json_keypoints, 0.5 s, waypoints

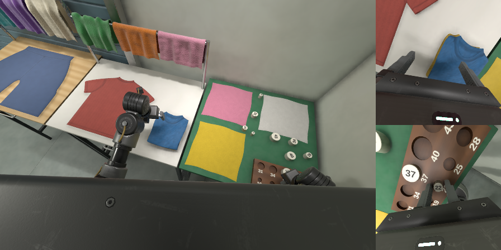R 220 -417 836, 6 -13 -99, -91 -42 0, 32. L 505 195 903, 29 0 -96, 0 -100 0, 110. Base. Camera 115 2 1563, 48 2 -88, 4 -100 0
{"right": {"points": [212.7, -400.8, 954.2, 243.4, -406.2, 835.5, 196.3, -427.7, 835.6]}, "left": {"points": [470.2, 194.8, 1017.8, 505.4, 129.9, 903.0, 505.4, 259.9, 903.1]}, "base": [0.0, 0.0, 0.000]}

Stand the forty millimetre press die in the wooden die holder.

{"right": {"points": [214.6, -401.5, 974.4, 256.4, -401.8, 855.7, 187.6, -433.6, 855.8]}, "left": {"points": [470.2, 195.1, 1017.8, 505.5, 130.1, 903.1, 505.5, 260.1, 903.2]}, "base": [0.1, 0.0, 0.000]}
